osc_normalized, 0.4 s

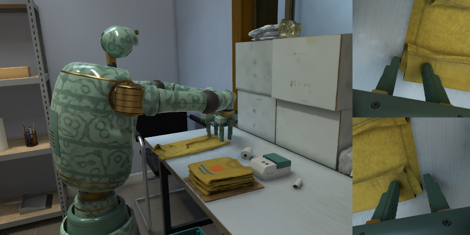R 659 -63 776, 1 8 -100, 100 -1 1, 38. L 660 50 771, -1 -6 -100, -100 1 1, 35. Base. Camera -205 -1142 1228, 46 85 -24, 87 -49 -6

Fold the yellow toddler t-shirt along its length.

[-0.002, 0.000, -0.029, 0.000, 0.000, 0.000, 0.31, 0.012, 0.001, -0.029, -0.008, -0.002, 0.001, 0.37, 0.000, 0.000, 0.000]
